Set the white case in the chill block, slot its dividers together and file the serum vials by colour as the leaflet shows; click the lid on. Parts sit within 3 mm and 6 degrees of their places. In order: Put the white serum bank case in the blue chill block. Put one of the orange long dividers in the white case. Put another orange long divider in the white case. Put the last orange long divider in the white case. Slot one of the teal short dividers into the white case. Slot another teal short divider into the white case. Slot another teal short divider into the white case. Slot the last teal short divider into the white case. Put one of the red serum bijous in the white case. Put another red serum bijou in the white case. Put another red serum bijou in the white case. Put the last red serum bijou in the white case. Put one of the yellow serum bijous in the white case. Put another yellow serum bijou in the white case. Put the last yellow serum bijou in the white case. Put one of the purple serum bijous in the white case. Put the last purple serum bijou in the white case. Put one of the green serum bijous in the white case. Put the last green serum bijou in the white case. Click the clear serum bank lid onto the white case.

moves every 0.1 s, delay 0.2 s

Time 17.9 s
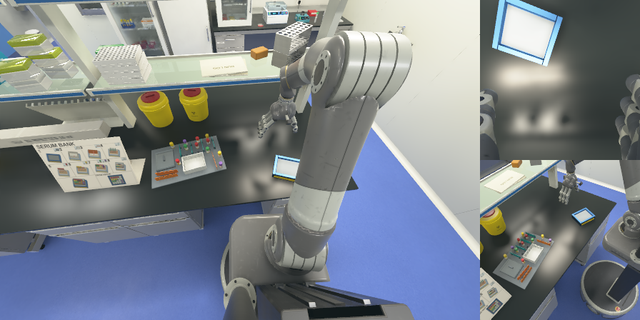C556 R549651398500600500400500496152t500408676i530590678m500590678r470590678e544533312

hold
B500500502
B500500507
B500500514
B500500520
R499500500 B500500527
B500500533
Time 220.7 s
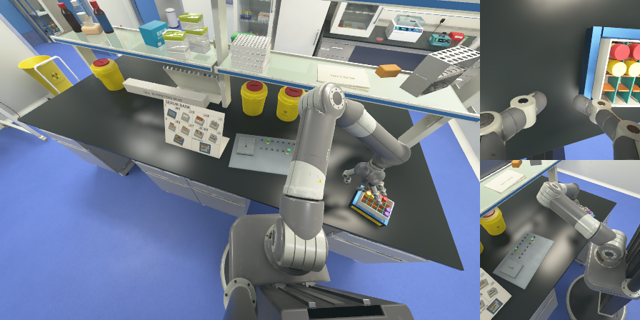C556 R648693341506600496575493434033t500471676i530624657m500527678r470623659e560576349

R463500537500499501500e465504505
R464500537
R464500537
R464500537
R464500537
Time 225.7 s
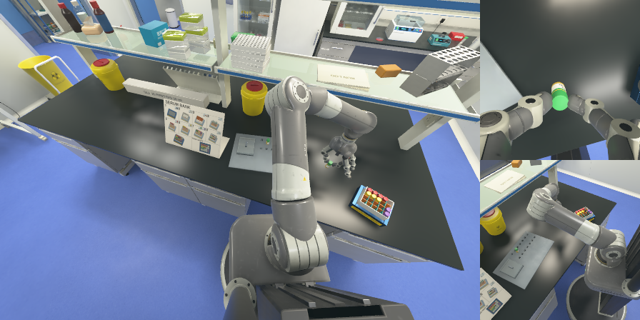C556 R626682367504600496576494435016t500479676i530603673m500519677r470605672e534572350

R538500463
R539499463500501499500i500497501
R539499464i500497501
R538500464e535504493
R537501465e535505492
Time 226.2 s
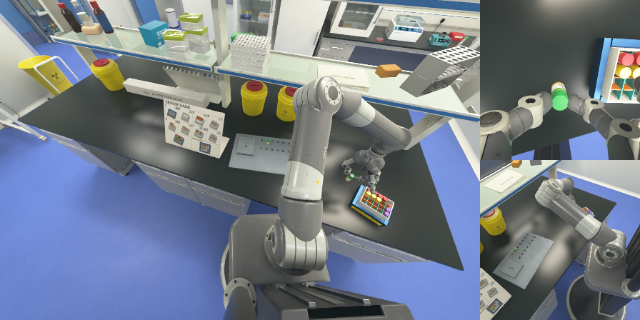C556 R648682347504600496575494434016t500479676i530597675m500519677r470605672e554570348

R535501466e535505491
R533502468
R530504471
R521507479
R513509487
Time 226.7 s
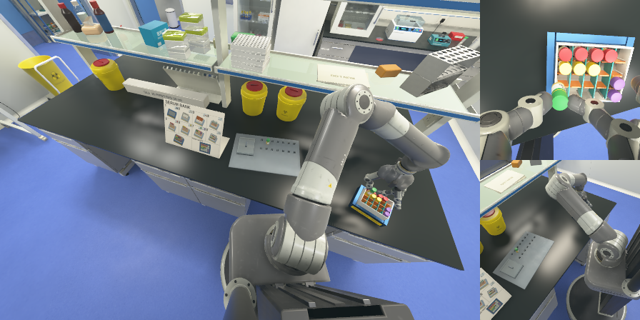C556 R667683328504600496575494434016t500479676i530596676m500519677r470605672e574573343

R506506495
hold
hold
R499499500500501500500
hold
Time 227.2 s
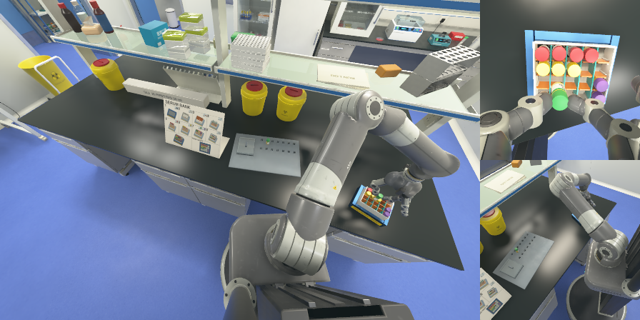C556 R673686323505600496575494434016t500479676i530596676m500519677r470605672e581575340

hold
R500505500
R499511499499500499500
R500513499
R499511500
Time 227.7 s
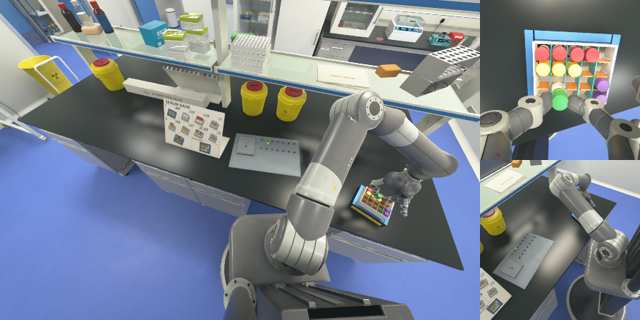C556 R673688323505600496575494434016t500479676i530596676m500519677r470606672e582576341

R500511500
R500511500
R500511500
R500511500
R500511500
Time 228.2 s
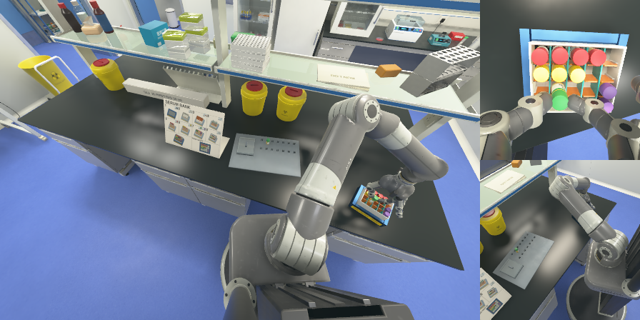C556 R672694323505600495575493434016t500479676i530596676m500519677r470606672e582579342

R500511500t500507498m500490497r500502499
Rt500502499m500496499r500501500
Rt500499500m500501500
Rt500498500m500502500
R499500500t500497500m500503500
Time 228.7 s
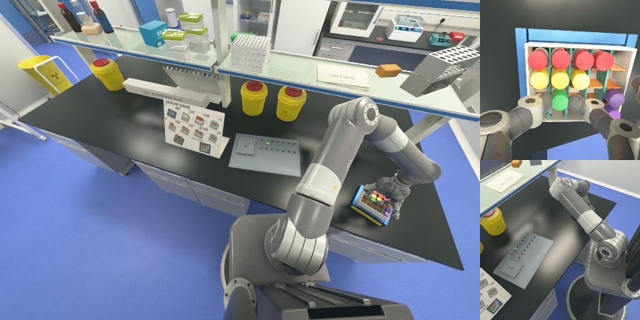C556 R673699323505600495575493434017t500479676i530596676m500519678r470607671e584582342

Rt500496500m500503500
hold
Rt500497500i500514492m500502500r500509494
Ri500519489m500502500r500507495
Ri500522486r500513490
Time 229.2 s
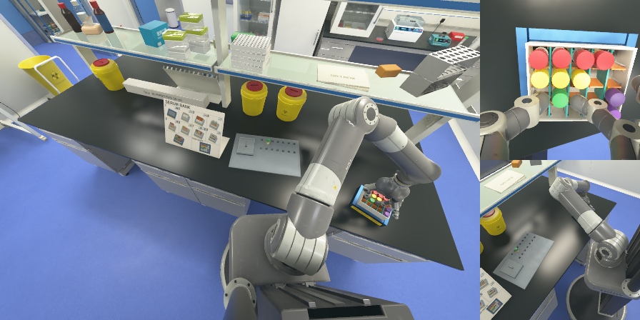C556 R672699323505600495575493434025t500474676i530596676m500523678r470605672e584582342

Ri500517488r500508493
Ri500511492r500509493
Ri500507495
Rr500505496
Rr500505496
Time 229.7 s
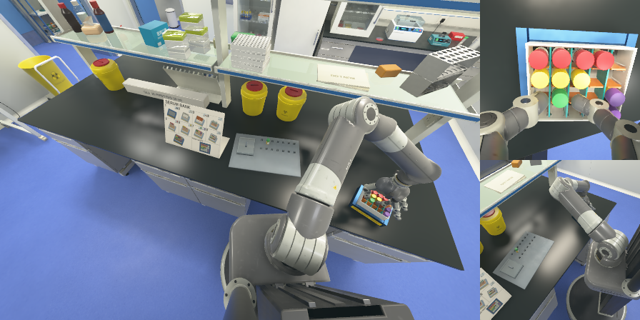C556 R672699323505600495575493434028t500473676i530623659m500525678r470614666e584582342

R500498500i500501499r500505496
R500490500i500502498
R497483502t500498500m500502500r500505496e493493501
R485485513r500505495
R472492525t500498500i500503497r500505496
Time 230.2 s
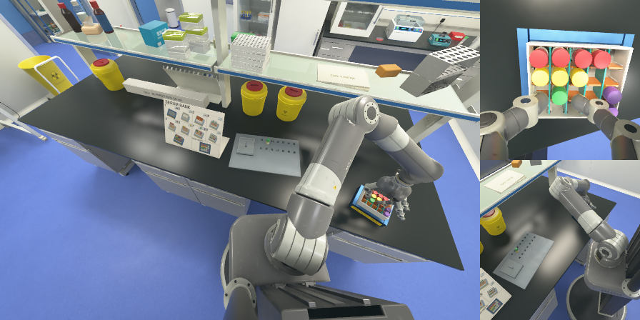C556 R672695323505600495575493434029t500473676i530623659m500525678r470620661e582580343

R464497533r500504496
R462499534500499501500r500505496
R461500534r500502498
R461500534
R459500536e460500509
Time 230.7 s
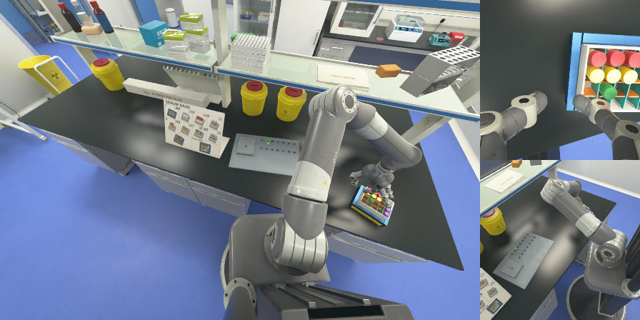C556 R653693340505600496575493434032t500471676i530622659m500527678r470625656e563576348

R459500537r500502498e459502508
R460500536
R461500535
R460500535
R459500536
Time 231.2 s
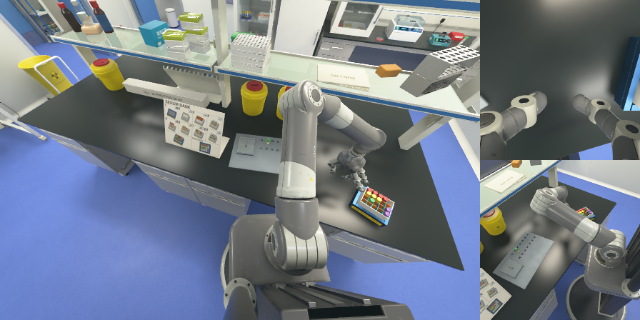C556 R633692358505600495575493434032t500471676i530622659m500527678r470622659e546576352

R459500536
R460500536500499500500
R461500536
R460500535e471509499
R460500536e473509498
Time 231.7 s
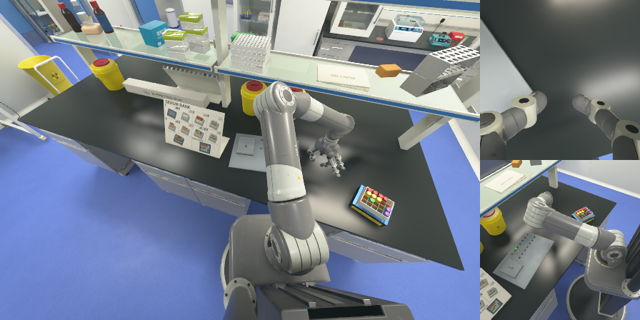C556 R610692378505600495576493435032t500471676i530622659m500527678r470622659e526577352

R461500535e476509498
R460500535e478509498
R460500536e479509497
R460501536501499501500e482511498
R460500536
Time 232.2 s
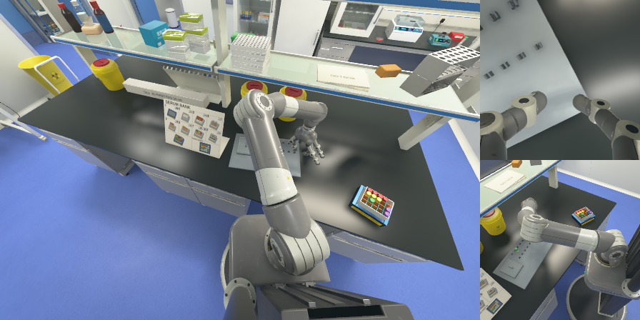C556 R586693400506600495576493435032t500471676i530622659m500527678r470622659e509584350

R460500535
R461501535
R462501534
R463501533
R466502530
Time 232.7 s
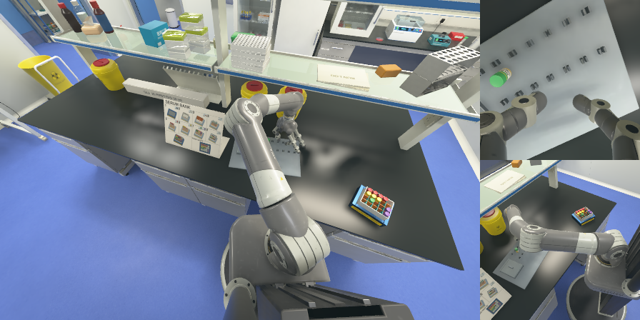C556 R566693418505600495576493435032t500471676i530622659m500527678r470622659e503589350

R469504527
R478508520
R488510511
R496507504
hold
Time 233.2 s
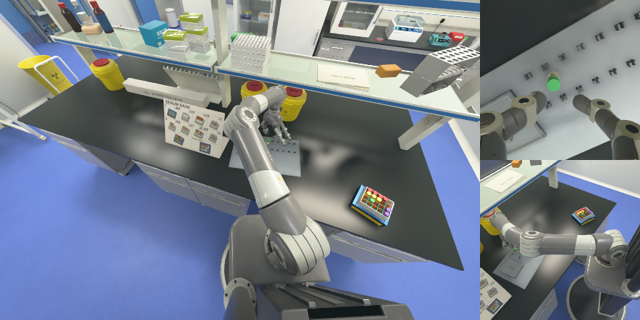C556 R550696432505600495576493435032t500471676i530622659m500527678r470622659e501597352

R500500500
hold
R500501500
R500506500
R500513500
R500518500
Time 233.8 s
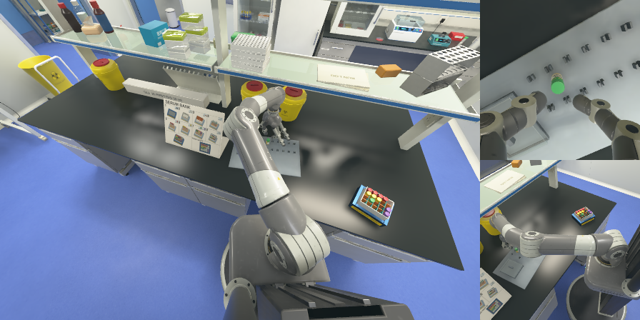C556 R549697433505600496576494435032t500471676i530622659m500527678r470622659e501599352

R501520500t500504500i500502498m500496500r500502498e499515502
R501518500t500505500m500495500
R500514500t500505500m500495500
R500507500t500505500m500495500r500503497
Rt500505500m500495500
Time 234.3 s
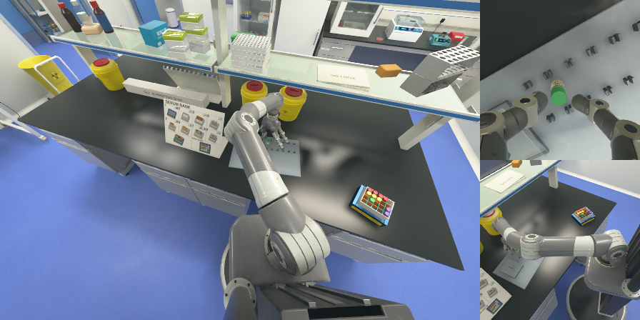C556 R549707433505600496576494435026t500474676i530622660m500523678r470622660e502606354

Rt500505500m500495500
Rt500502499m500496498r500503497
R500498500t500505498i500499500m500490496r500500499
R500490500t500509496i500495504m500485494r500496503
R500480500i500493506r500493505
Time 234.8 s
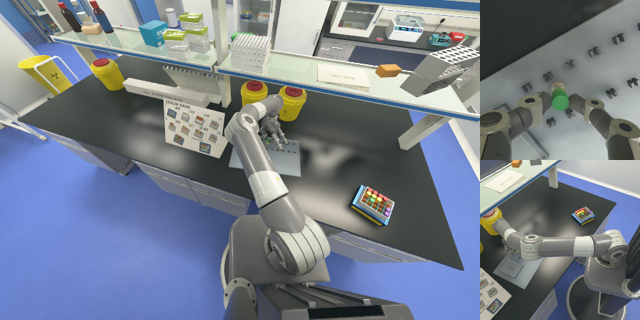C556 R549708433504600496576494435018t500478676i530621660m500520678r470621661e502606354

R501469499t500510497i500494505r500494504
R503462497i500495503r500496503
R510461491i500496503
R519466483i500498501r500501499
R528474476
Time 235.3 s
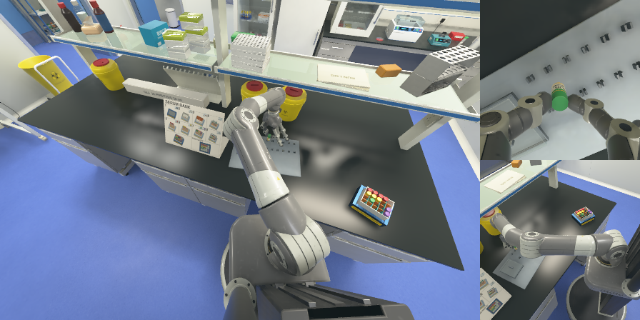C556 R550693432505600497576494435016t500479676i530609670m500518678r470607671e501594351

R533483471e502480494
R537491467i500497502
R538496466i500495503
R540498465
R540499465
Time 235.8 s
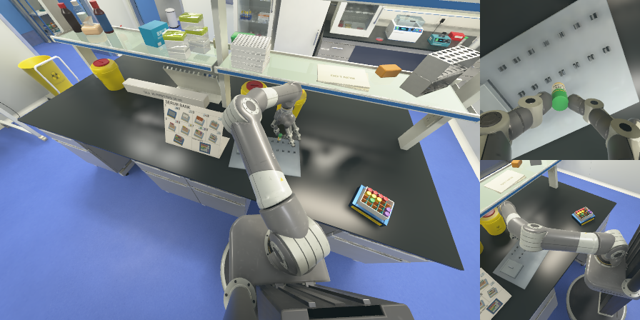C556 R568683416504600497576495436016t500479676i530607671m500518678r470603673e503582348

R540500465
R539500465i500498501
R539500465e516492501
R539500465500501499500e518494502
R539500465i500498501e521493502
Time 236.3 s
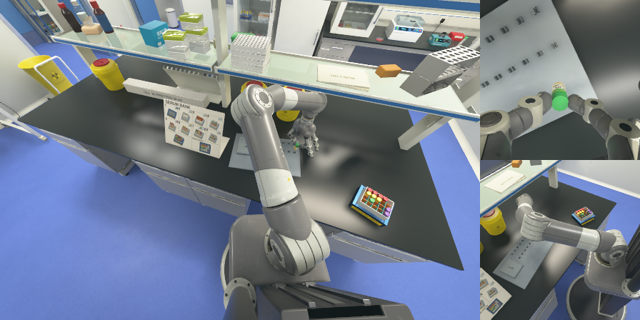C556 R587682399504600497576495436016t500479676i530603673m500518678r470603674e510576347

R540499465
R540500465
R539500465
R539500465i500498501
R539500465
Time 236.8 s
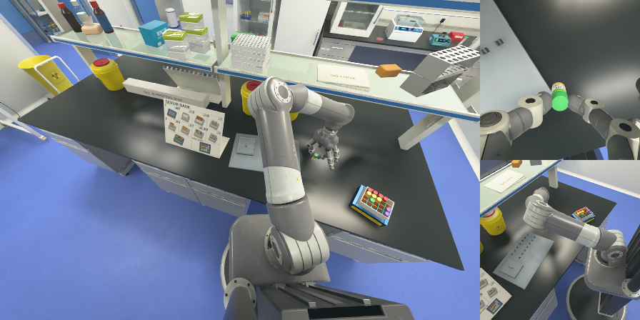C556 R609682379505600497576494435016t500479676i530600674m500518678r470603674e523571348

R540499466
R540499465
R539500464e533501500
R539500465500501500500
R539500466
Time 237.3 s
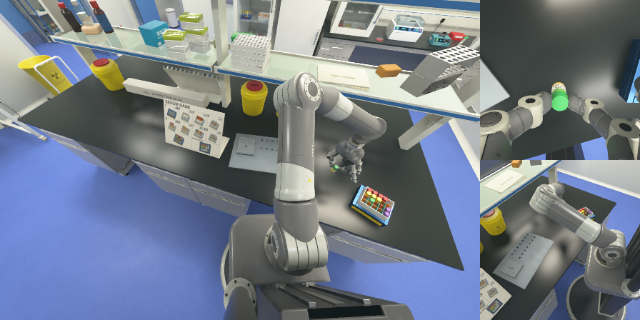C556 R634682358505600497576494435016t500479676i530599675m500518678r470603674e545568348

R539500466
R538500466
R536501467
R534502469
R530504473
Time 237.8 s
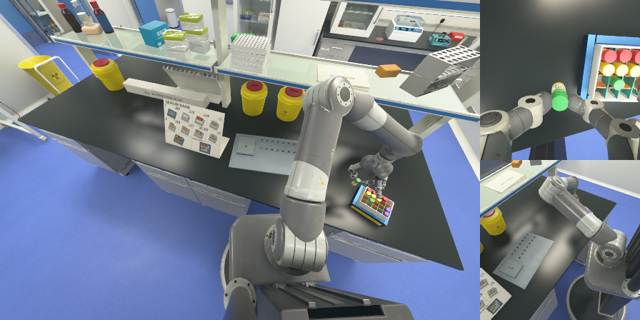C556 R653683340504600497575495434016t500479676i530599675m500518678r470603674e562569345

R522507480
R514508488
R506506495
hold
hold
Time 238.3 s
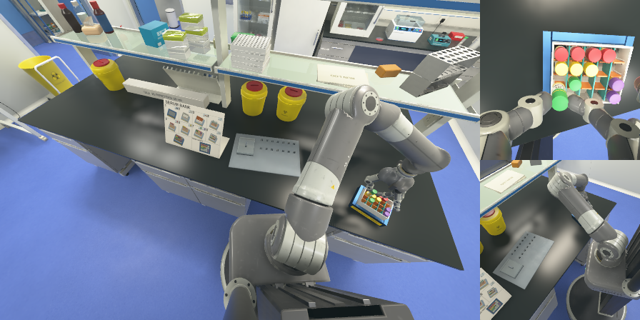C556 R668686327504600497575495434016t500479676i530599675m500518678r470603674e578573341

hold
R499505500499501500500
R499510500
R500512501
R500512500e503510503
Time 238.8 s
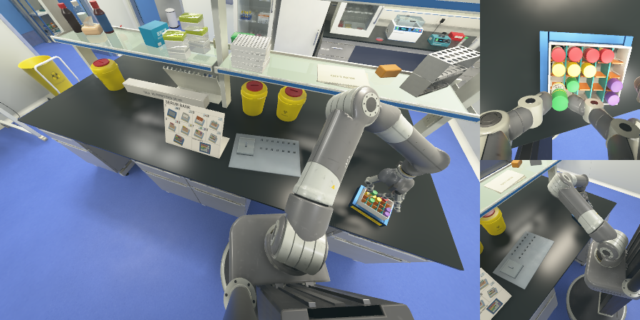C556 R668688327504600496575494434016t500479676i530599675m500518678r470603674e578574342

R500512499e503510503
R499511500
R500511500500500500500
R500510499t500507498m500490497r500504498
R500506500t500502499m500497499r500502499
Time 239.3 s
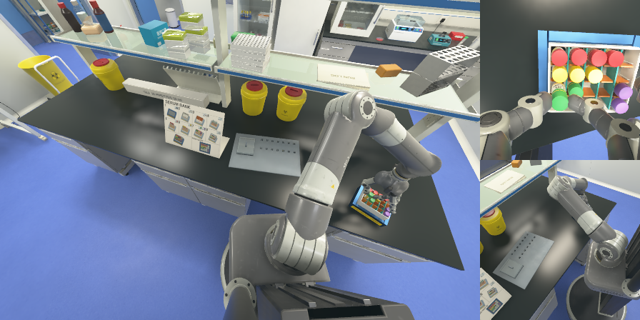C556 R668693327504600496575494434016t500479676i530599675m500518678r470603674e579578343

Rt500499500m500501500r500499500
Rt500498500m500502500r500498501
Rt500497500m500503500
Rt500496500m500504500
Rt500496500i500503498r500503498
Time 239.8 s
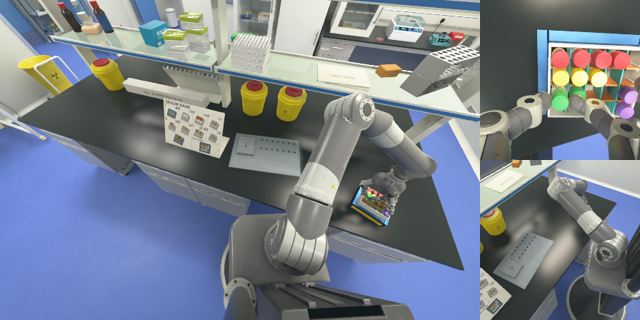C556 R668696327504600496575494434020t500477676i530599675m500521678r470602674e580579343

hold
Ri500514491r500512492
Ri500516490m500501500r500515490
Ri500515490r500513491
Ri500511492r500508493
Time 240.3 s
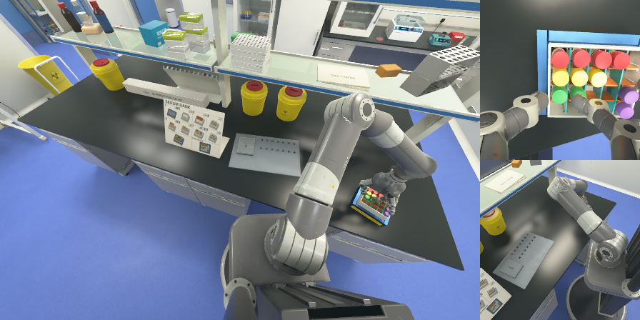C556 R668696327504600496575494434028t500473676i530606670m500524678r470610669e580579343

Ri500508494r500506495
Ri500506495r500505495
Ri500504496r500504496
R500498500
R500490500i500502498r500505496
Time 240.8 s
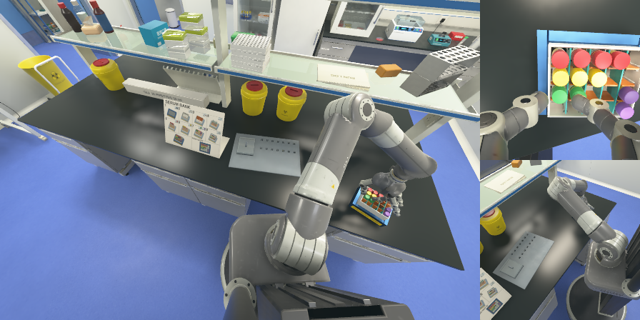C556 R668696327504600496575494434029t500473676i530622660m500525678r470623659e580579343

R497483501t500501500m500499500r500505495
R483487510500498501500t500504499i500500501m500495499r500504496
R468496520500496501500t500502500i500501500m500498500r500504497
R460500526500496500500t500504499i500499501m500495499r500503497
R457500527500496500500t500501500i500500499m500501500r500505496e460492510
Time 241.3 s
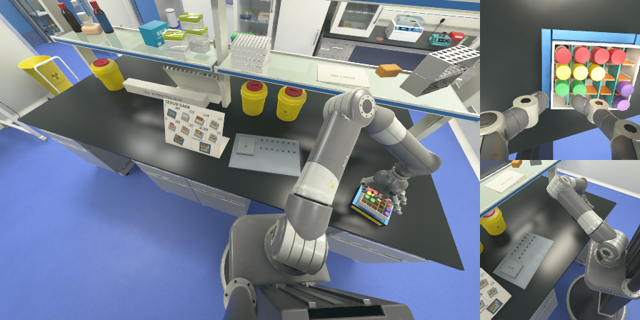C556 R665691329504600496575495435027t500474676i530625657m500524678r470620661e576575343

R456500527500496500500m500501500
R456501527500495500500t500499500i500504496
R455500528500495501500i500503497
R455500529500496501500i500503497
R454500529500495501500i500503497
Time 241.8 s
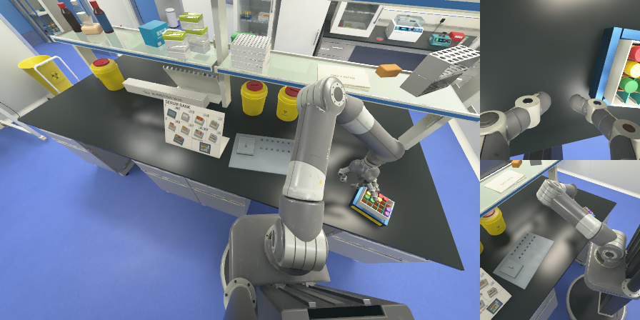C556 R641691344505600497581494441023t500476676i530620661m500522678r470625657e554570347

R455500528500495501500i500503497
R455500528500496501500i500503497e461499499
R455500528500496500500
R455501528500495500500i500503497
R455500528500495501500i500503497
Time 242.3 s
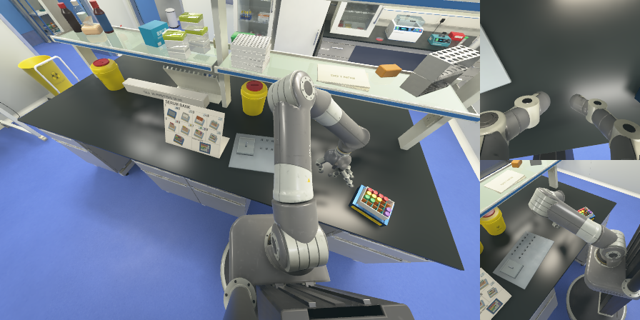C556 R616691360504600497585495448024t500475676i530618662m500523678r470625657e532567347

R455500528500495501500
R455500529500495501500i500505496
R455500528500496500500
R456500527500496500500
R456500528500495501500i500505496
